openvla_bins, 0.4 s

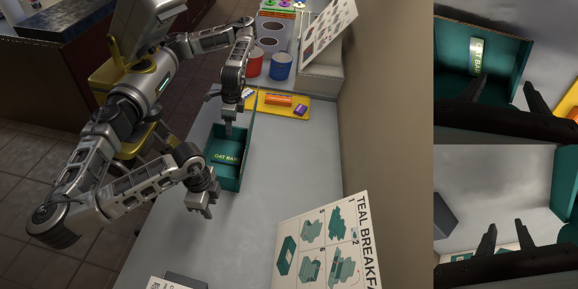R -19 176 685, 20 69 69, 24 -72 65, 36. L 54 -72 922, 4 68 73, 24 -72 65, 72. Base. Camera 753, 0 -67 -74

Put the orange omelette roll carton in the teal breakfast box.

128 128 128 128 128 128 82 148 76 175 126 132 122 166 128 128 128
